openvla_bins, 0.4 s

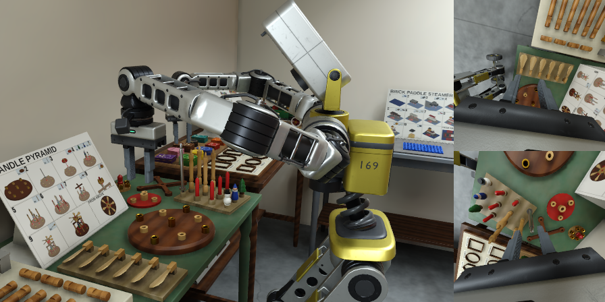R -157 -40 1529, -2 96 29, -95 7 -30, 33. L -192 55 952, -2 96 29, -92 -13 36, 36. Base. Camera 642, 2 -96 -29

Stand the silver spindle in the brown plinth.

127 161 138 128 128 128 77 128 128 128 128 128 128 83 128 128 128
